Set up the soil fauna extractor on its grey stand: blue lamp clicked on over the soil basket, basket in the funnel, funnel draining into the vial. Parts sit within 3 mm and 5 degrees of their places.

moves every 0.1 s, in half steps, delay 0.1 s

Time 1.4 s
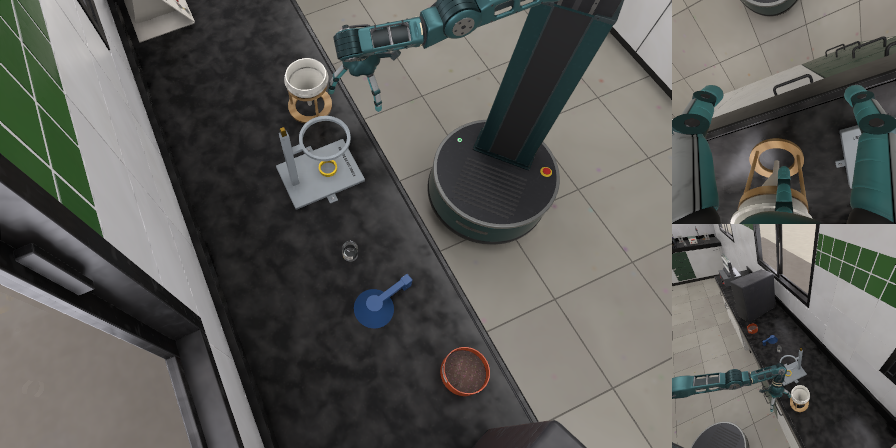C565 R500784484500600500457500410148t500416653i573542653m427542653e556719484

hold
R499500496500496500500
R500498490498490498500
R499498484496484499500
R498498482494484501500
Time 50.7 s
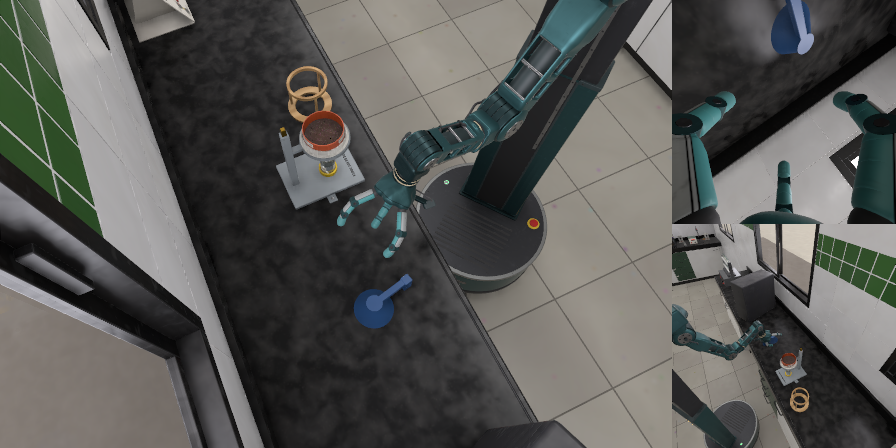C565 R503763363449565444474426438125t500430653i561535652m439535652e577736422

R528520468503514485500t500512500i489494500m510494500
R538528456504518479500i489494500m510494500
R546536446505524476500t500503500i489494500m510494500
R554542442507528474500t500503500i489494500m510494500
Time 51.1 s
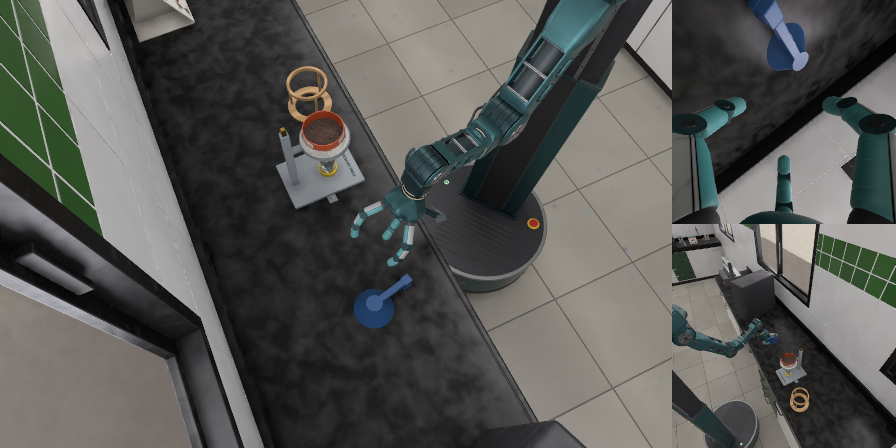C565 R509767357451572451458431441098t500442653i549528652m450529652e577734418

R559542441507530474500t500505500i489494500m510494500
R560544445509528474500t500507500i490494500m510494500
R549546459512520477500t500508500i496498500m509495500
R534546477512512481500t500511500i496498500m504497500
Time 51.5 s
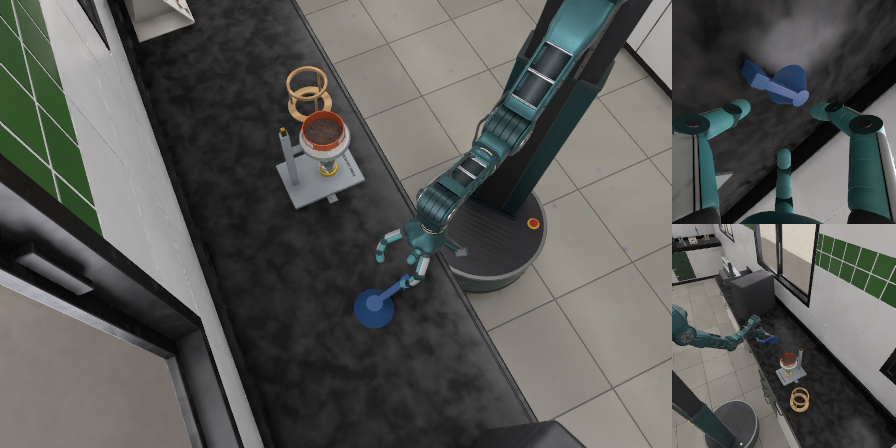C565 R522777345456583466436444448076t500448653i537521652m462522652e578729407

R519542492508506488500t500512500i497498500m504498500
R508532498t500504499i493496499m506496499
R502518502t500513497i479488494m521488494
Rt500501500i499499500m501499500
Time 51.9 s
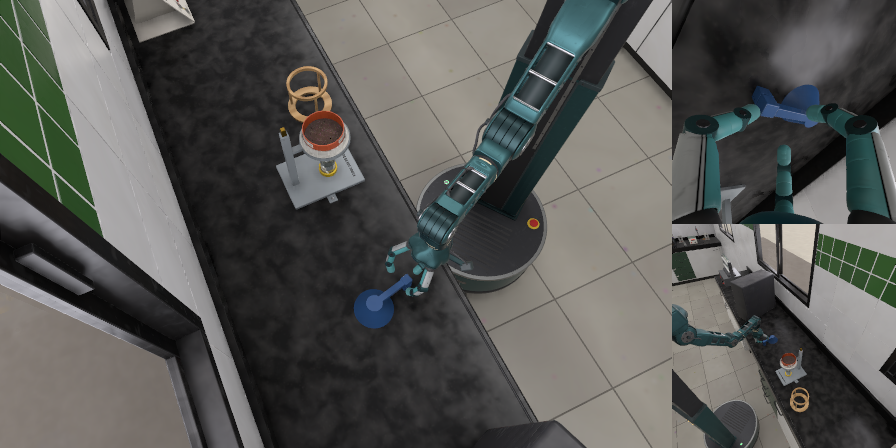C565 R525785344461587471430451448060t500459652i532518652m468518652e577725403

Rt500512498i490494497m509495497
Rt500497502i510506503m489506503
R498502500t500500501i501500502m500500502
R498516500500500498500t500502501i500500502m500500502
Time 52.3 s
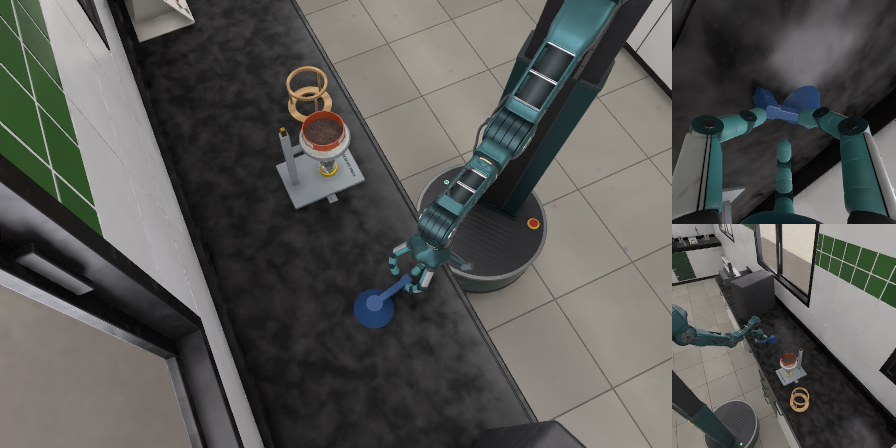C565 R525785344461587471430451448047t500466652i526515651m473515651e577725403

R498530500
R500540500t500505500i496498500m504497500
R500542500t500504500i496498500m504498500
R500534500t500504500i496498500m504498500
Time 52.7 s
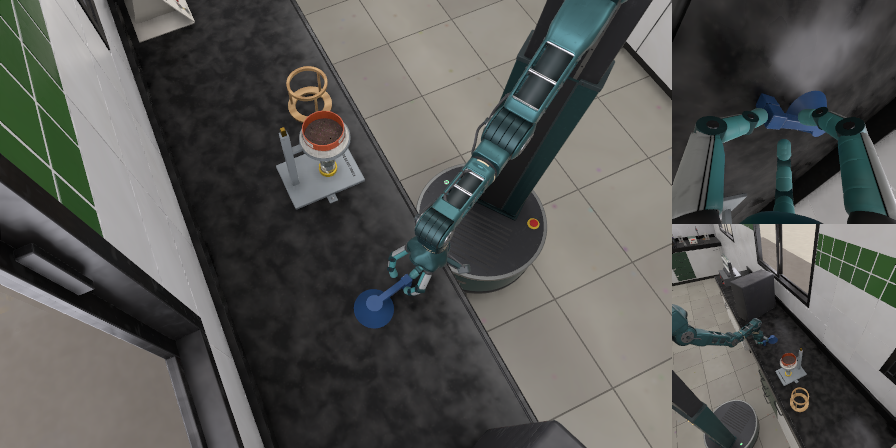C565 R525792344461588471430452448041t500470652i524514652m476514652e576724402

R500520500t500505500i496498500m504497500
R500510502t500499500i496498500m504498500
Rt500498500i496498500m504498500
Ri496498500m504497500
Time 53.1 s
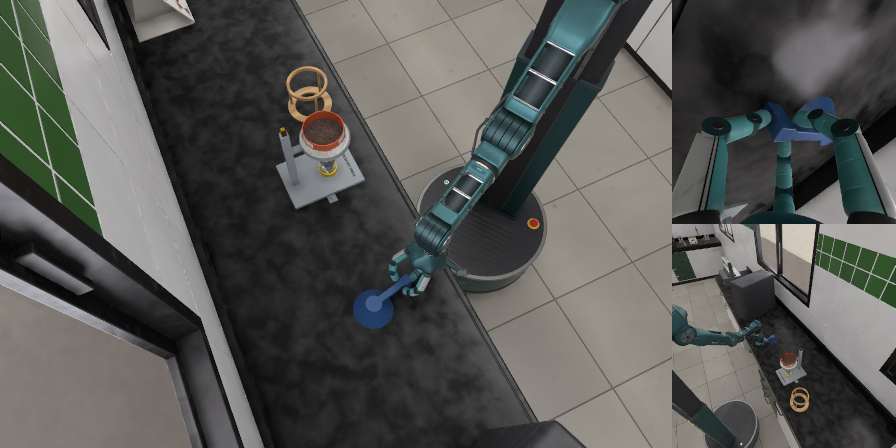C565 R525796344461588471430452448032t500472652i520511652m481511652e576724402

Ri496498500m504497500
Ri499500500m505497500
Rt500504499i495497497m505497497
Rt500514495i483490490m517490490
Rt500525489i470483479m529483478
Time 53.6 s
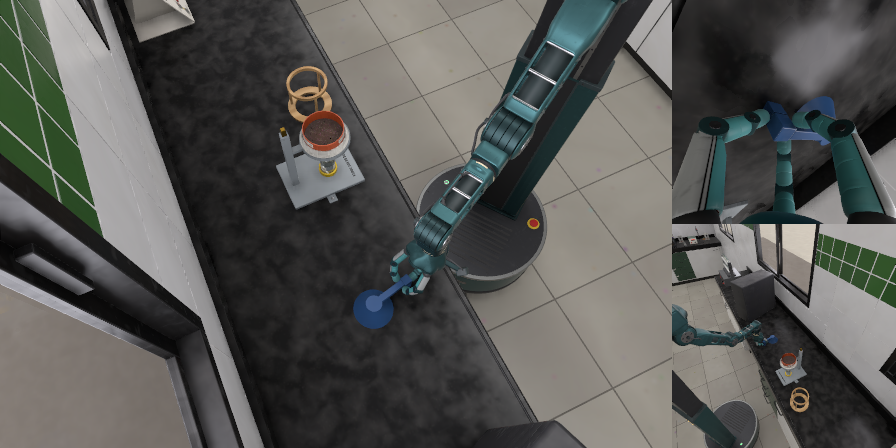C565 R525796344461588471430452448027t500473652i517510652m484509653e576724402

Rt500530484i463479470m536479469
R500498498
hold
Rm534481471
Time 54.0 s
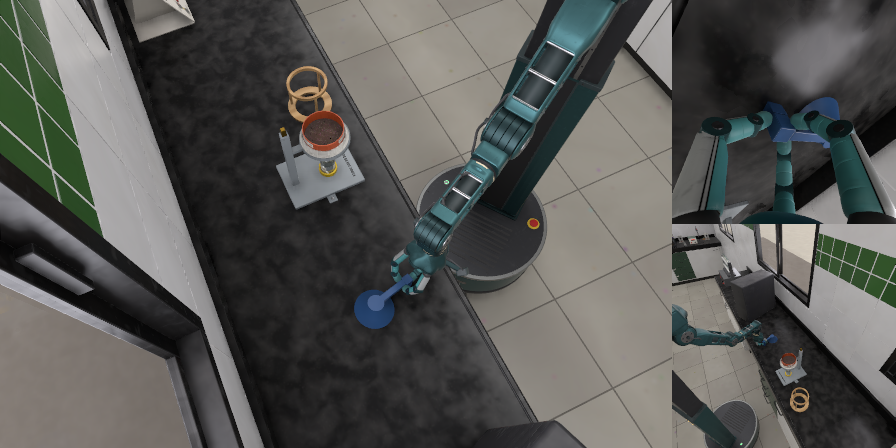C565 R525796344462588471429452448022t500476651i515509651m486508651e575724402

hold
R500498500
R500488500
R498474500
R493452506500506500500
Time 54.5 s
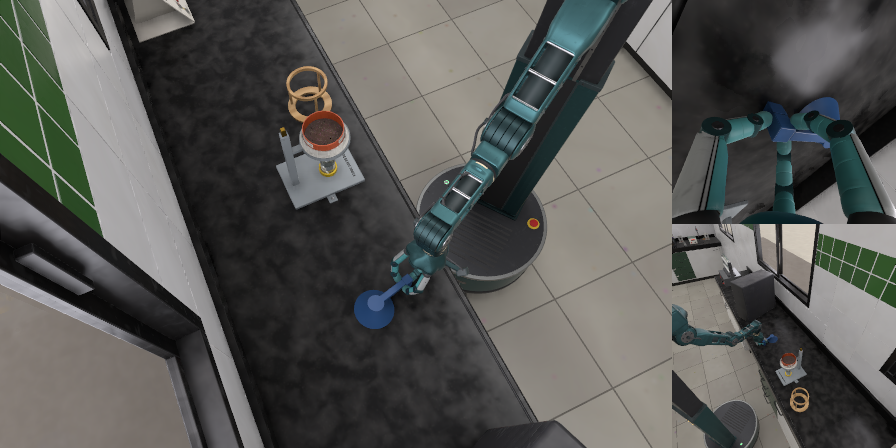C565 R525796344462588471429452448022t500476651i515509651m486508651e576724402

R484438513500514500500
R469436529500530500500
R453444542500544500500
R443454552498552500500
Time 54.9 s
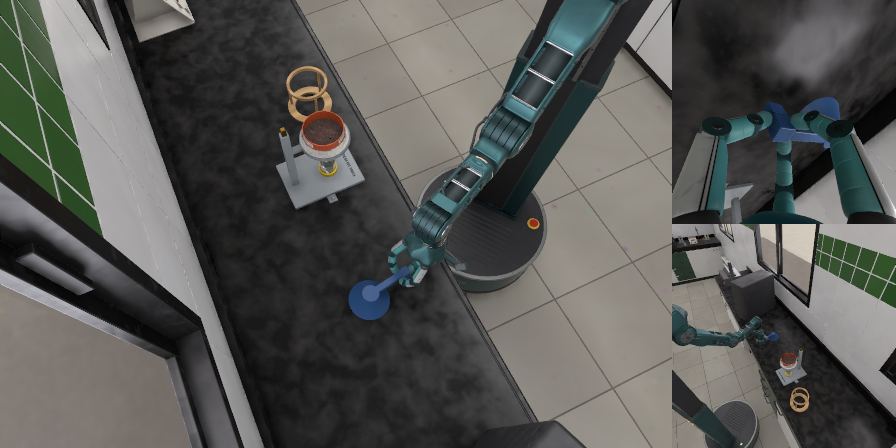C565 R522784347459588476424452455022t500476651i515509651m486508651e575724403

R441460553498554502500
R446466548495552507500
R449468539491550514500
R457478529486544523500
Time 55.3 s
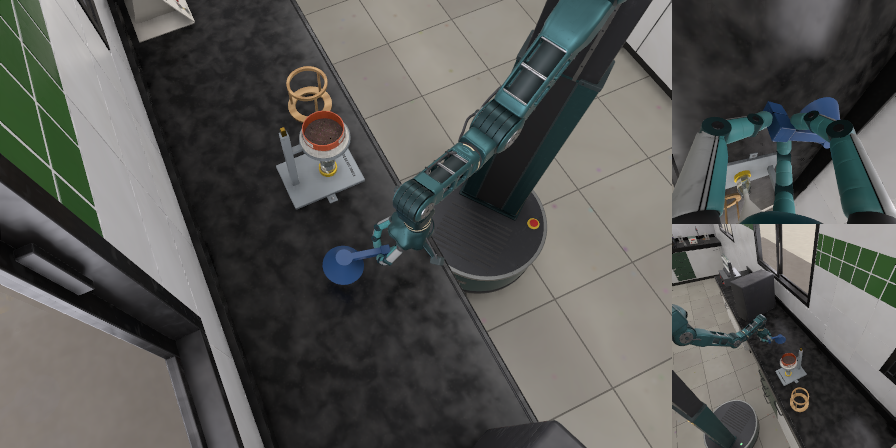C565 R510775358451587491414450487022t500476651i515509651m486508651e570723406

R464482522484536530500
R474488513485524528500
R483492508490516520500
R493496504495508513500
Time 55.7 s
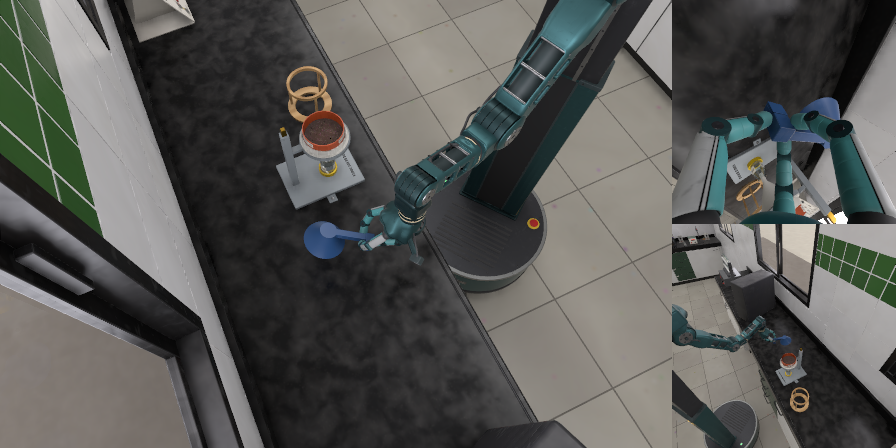C565 R501771363436577497424437515022t500476651i515509651m486508651e573728411

hold
Ri465480471m534481472
hold
B501500499
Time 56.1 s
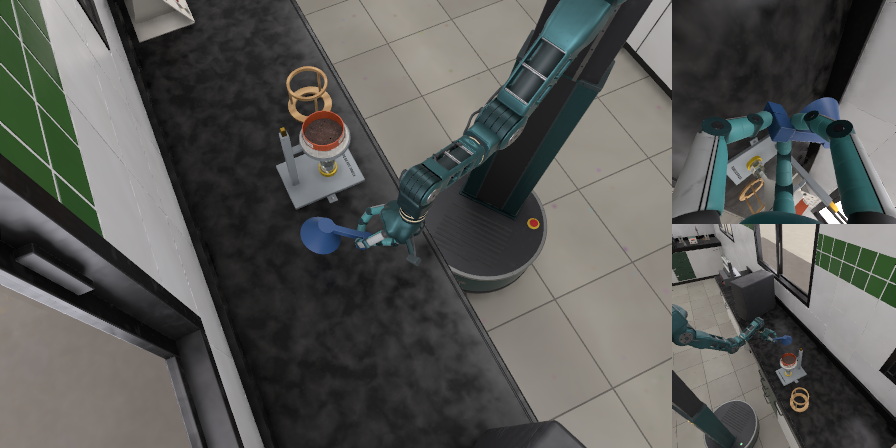C565 R500771363431573498428433519022t500476651i515509651m486508651e574730412

B508500491
R500500500 B521500474
R498502498 B536498451
R491506494 B547496431
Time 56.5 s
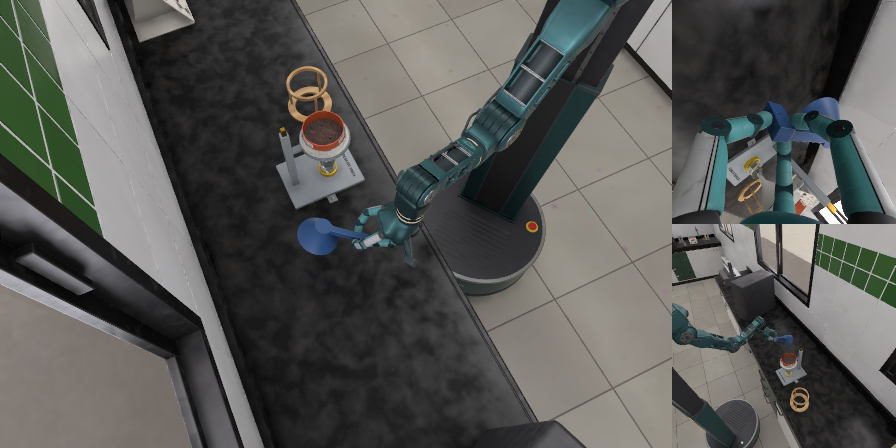C565 R496770363431572499429433521022t500476651i515509651m486508651e572730409

R487508495 B552496427
Rt500528484i464481470m534482472 B549496433
Ri464481470m534482472 B540496443
Ri464481470m534482472 B526497461
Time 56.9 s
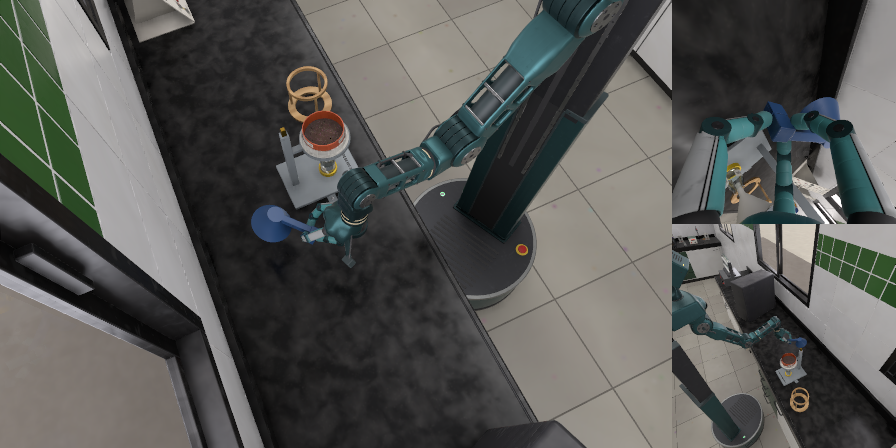C565 R466772369433573512433433533022t500476651i515509651m486508651e552730403

R512490508i464481471m534482473
R513490503i464481471m534482473
Ri464481471m534482473
R505498497i464481471m534482473
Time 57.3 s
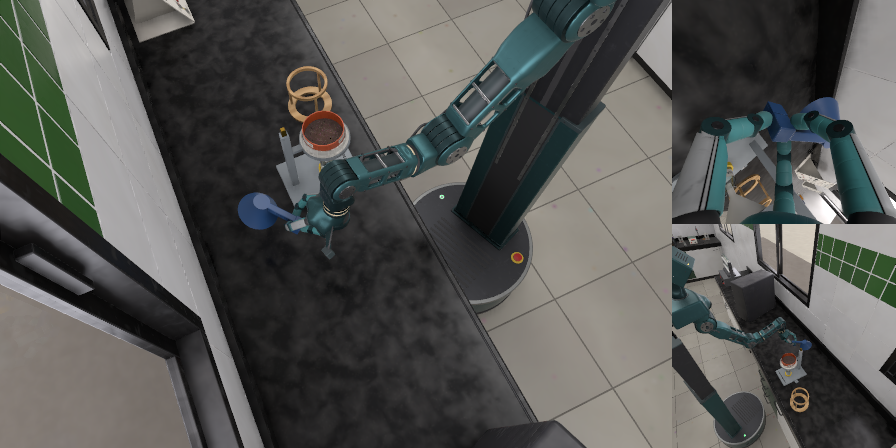C565 R461770374433573515435433537022t500476651i515509651m486508651e544729402

Ri464481471m534482473
Ri464481471m534482473
Ri464481471m534482473
Ri464481471m534482473
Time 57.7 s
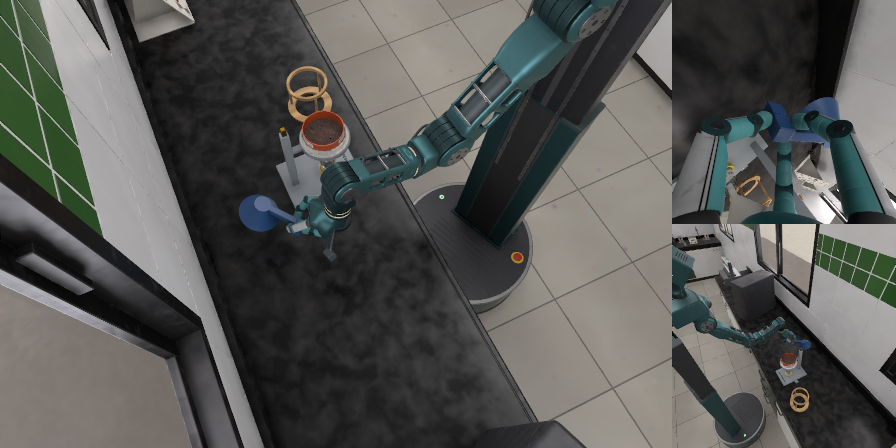C565 R461771372433573515435433536022t500476651i515509651m486508651e545730402

Ri464481471m534482473
Ri464481471m534482473
Ri464481471m534482473 B500500500
R493494506500504500500i464481471m534482473
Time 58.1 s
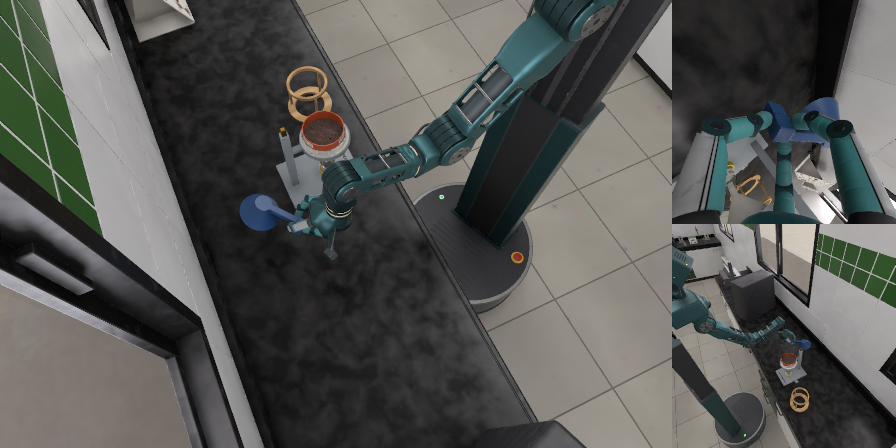C565 R461770373433573515435433536022t500476651i515509651m486508651e545730402

R487482515500512500500i464481471m534482473
R480464531502522500500i464481471m534482473
R472448542502530500500i464481471m534482473
R461432557502538500500i464481471m534482473
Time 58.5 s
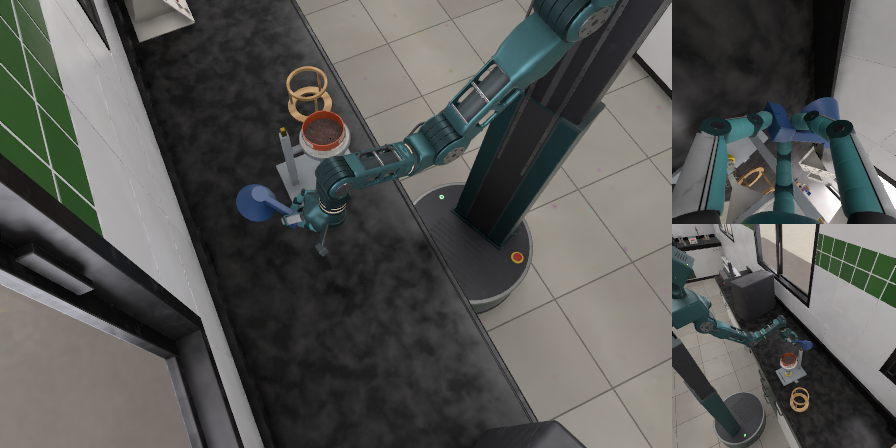C565 R458766377435573522439433543022t500476651i515509651m486508651e542728402

R452422567500546500500i464481470m534483473
R450416574502550502500i464481470m534483473
R450412577505550503500i464481470m534483473
R460414575505550503500i464481471m534483473
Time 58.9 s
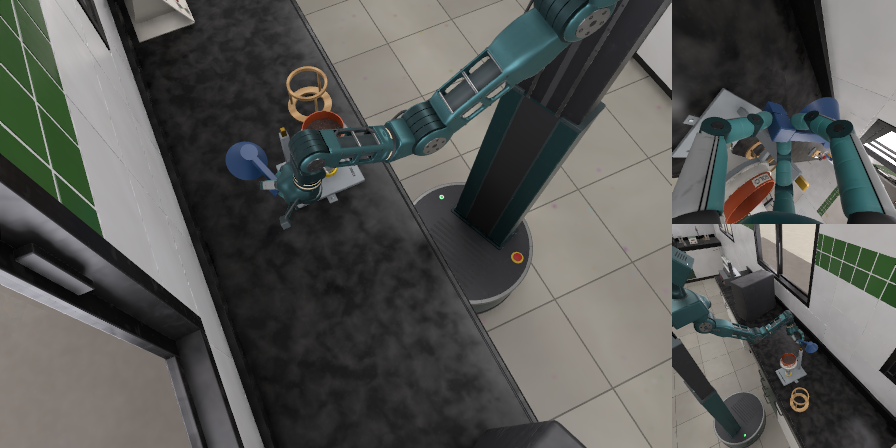C565 R449750392446573543456433559022t500476651i515509651m486508651e532718402

R469420570505552503500i464481471m534483473
R483432557503554504500i464482471m534483473
R493444546499556504500i464482470m534483473
R503458534497556505500i464482470m534483473
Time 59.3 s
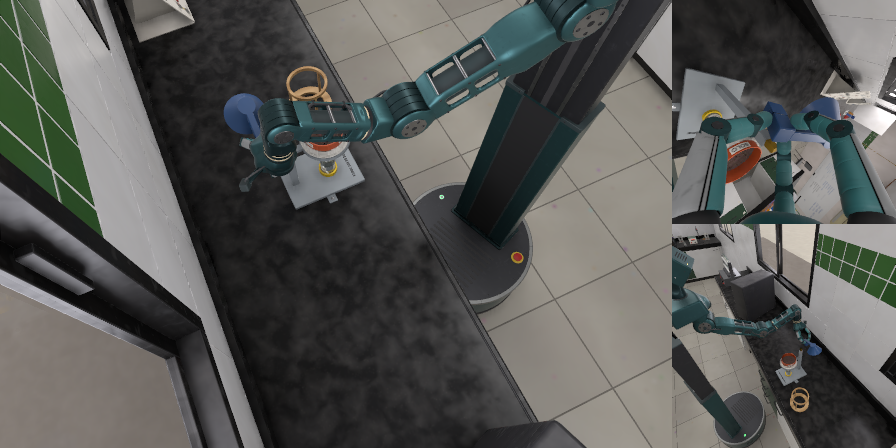C565 R444734406465571561482431570022t500476651i515509651m486508651e521704403

R508466529495556503500i464482471m534483473
R513470524493554504500i464482471m534483473
R517474521493554506500i464482471m534483473
R518478519493556506500i464482471m534483473
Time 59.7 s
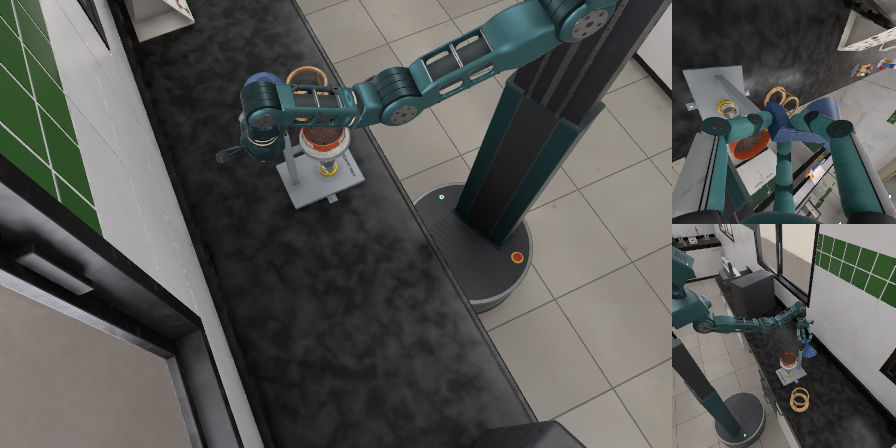C565 R446728412489573567513434574022t500476651i515509651m486508651e515694404

R518480517493556506500i464482471m534483473
R517480515489554504500i464482471m534483473
R515484513487554505500i464482471m534483474
R513486514484554503500i464482471m534483474
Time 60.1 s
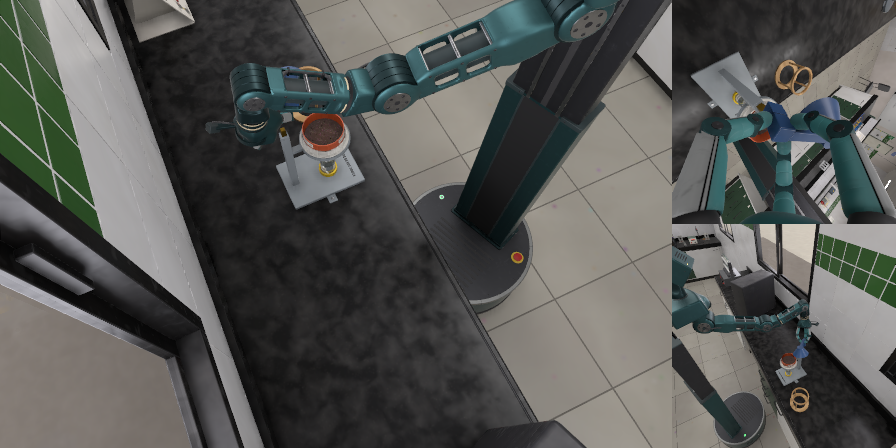C565 R450724415513578561544440567022t500476651i515509651m486508651e512688407

R513488514482552504500i464482471m534483474
R513488514480552502500i464482471m534483474
R511490514478552502500i464482471m534483474
R509500513476550501500i464482471m534483474
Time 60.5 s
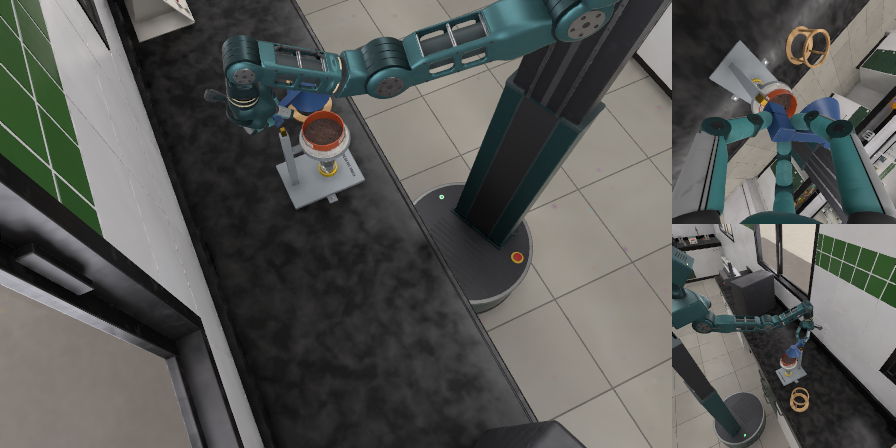C565 R453722417531585542568449552022t500476651i515509651m486508651e510684412

R506514511476546501500i464482471m534483474
R504526507484532499500i464482471m534483474
R501530504492516500500i464482471m534483474
R502522500i464482471m534483474
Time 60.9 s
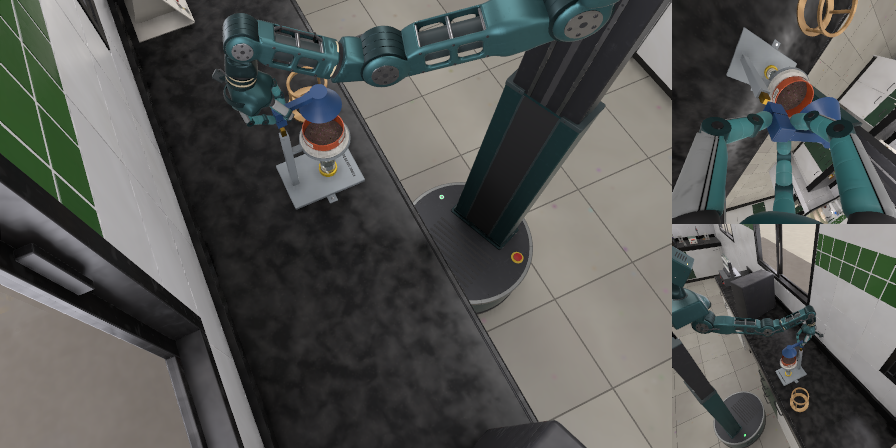C565 R454725419539590519582456538022t500476651i515509651m486508651e509685420

Ri464482471m534483474
Ri464482471m534483474
Ri464482471m534483474
Ri464482471m534484474
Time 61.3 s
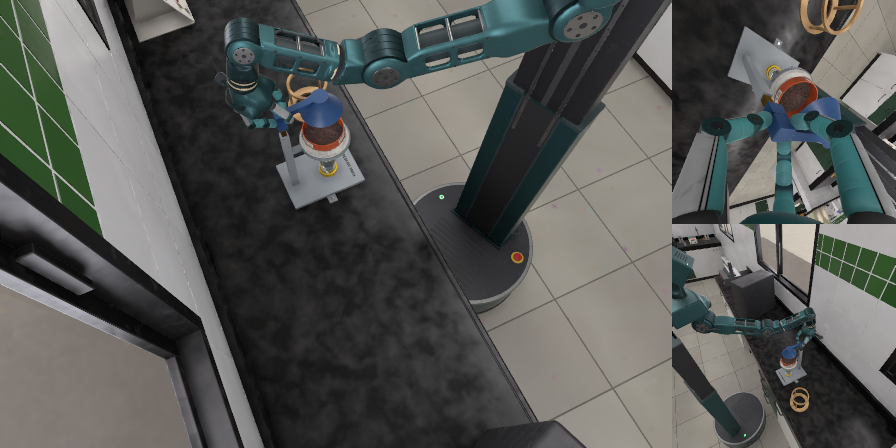C565 R454727419540590518582457538022t500476651i515509651m486508651e509686420

Ri464482471m534484474
R500500500500502500500i464482471m534484474
R500504500498506502500i464482471m534484474
R502508500499508504500i464482471m534484474
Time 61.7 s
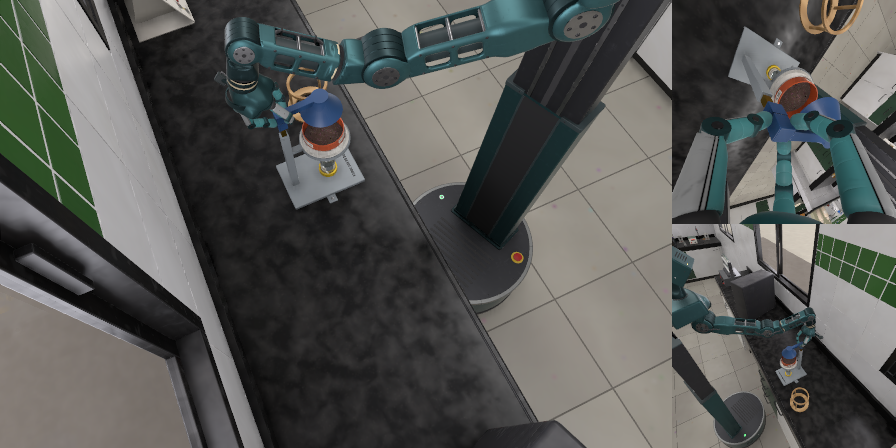C565 R454727419539590518582457537022t500476651i515509651m486508651e509687420

R502510500i464482471m534484474
R502512500i464482471m534484474
R500514500i463483471m534484474
R500514500i463483471m534484474
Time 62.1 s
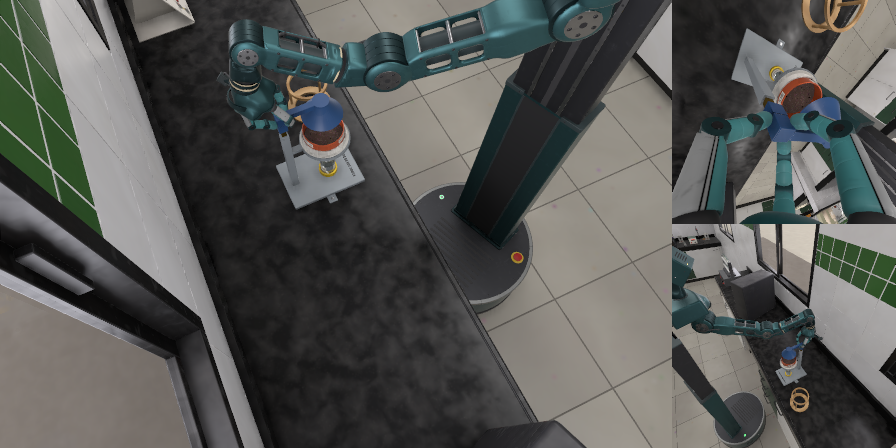C565 R455730419538591516584459535022t500476651i515509651m486508651e510689421

Ri463483471m534484474
R500502500i463483471m534484474
Ri463483471m534484474
Ri463483471m534484474
R500504500i463483471m534484474
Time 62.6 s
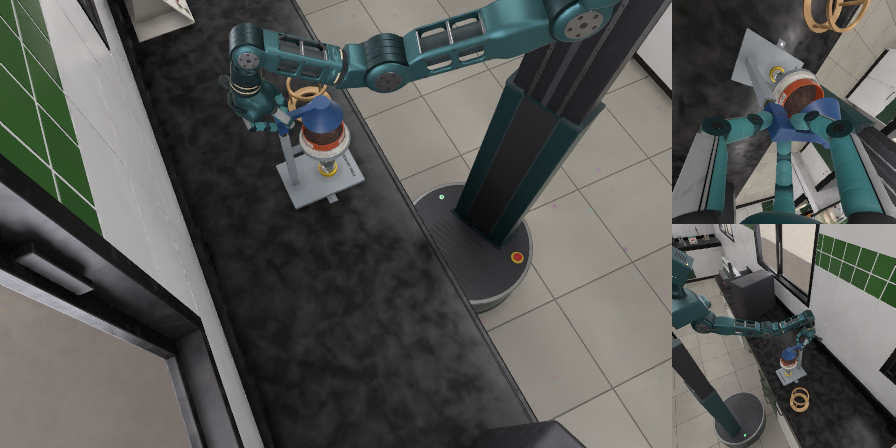C565 R455731419538591516584459535022t500476651i515509651m486508651e510690421

R500512500i463483471m534484474
R500520500t500528484i463483471m534484474
R500528500i463483471m534484474
R500528500i463483471m534484474
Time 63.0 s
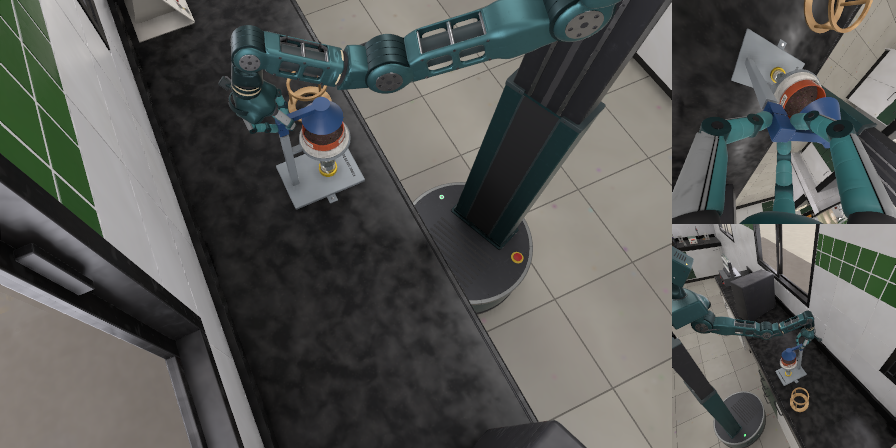C565 R455733419538591516584459535022t500476651i515509651m486508651e511691421

R500528500i463483470m534484474
R500528500i463483470m534484474
R500528500t500527485i465480471m534480471
hold
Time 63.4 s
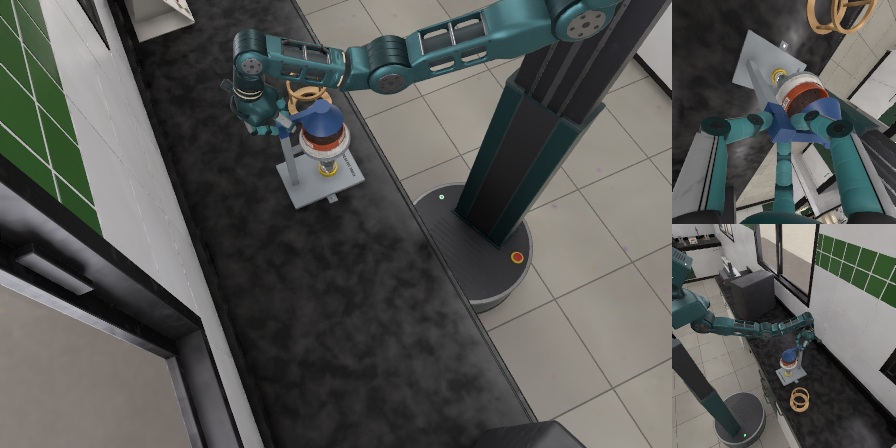C565 R455735419537592516585460535022t500476650i515509651m486508651e511692421

hold
R500512500
R500504500
R500498500
R500494500
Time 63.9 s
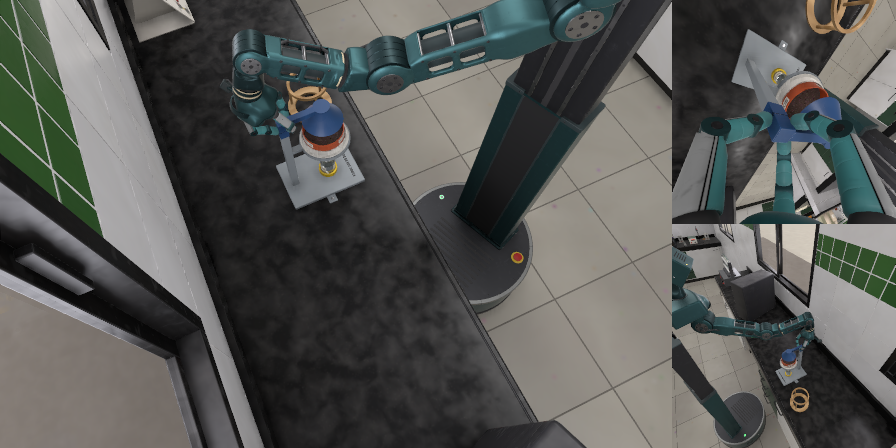C565 R455735419538591516584459535022t500476650i515509651m486508651e511692421

hold
hold
R500498500t500515493i480489488m519489488
Rt500501500i499500500m501500500
R500500500t500499500i501500500m499500500
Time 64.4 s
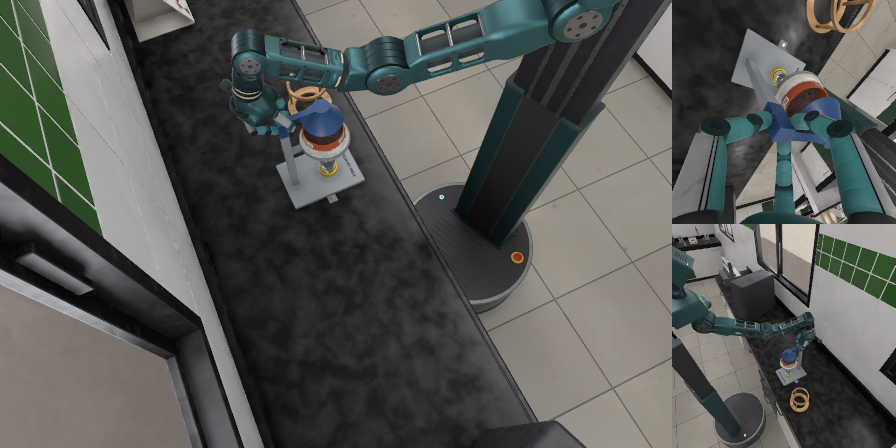C565 R455735419538591516584459535023t500475650i516509651m486508651e511692421

R500498500t500499500i501500500m499500500
R500488500t500499499i501500499m499500499
R500472500t500498499i501501499m499501499
R500446500t500490501i512507500m488507500
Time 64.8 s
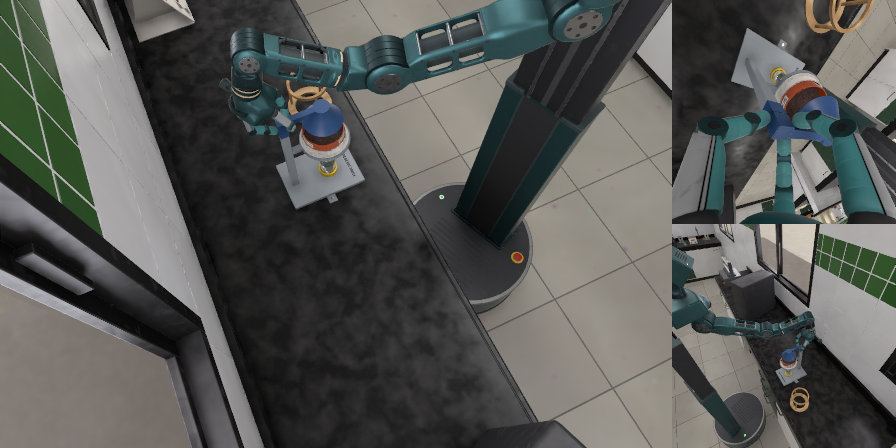C565 R454733419538591516584459535028t500473651i518510651m483510651e511691421

R500428500498500502500t500484502i519511501m479512501
R498416500498500513500t500480502i520511501m478513501
R496416501498500521500t500480501i518510501m481511501
R494422499498500529500t500486500i513507500m487507500
